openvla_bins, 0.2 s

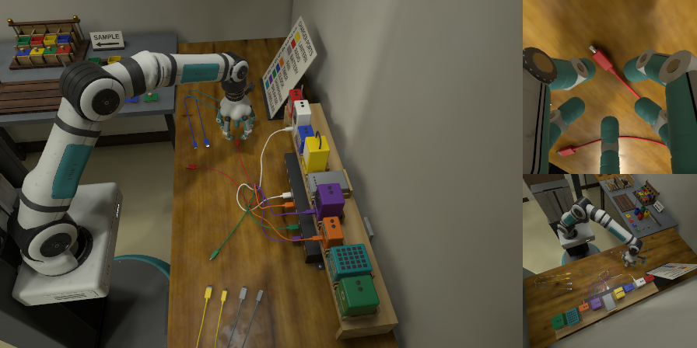R -83 -148 1184, -1 62 78, 9 78 -62, 49, tips 0 -33 147, 31 -10 147, 19 26 147, -19 26 147, -31 -10 147. Base. Camera 906, 1 -63 -78

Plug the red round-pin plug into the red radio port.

128 128 128 128 128 128 84 128 128 128 128 128 128 129 129 128 128 128 128 128 128 128 128 128 128
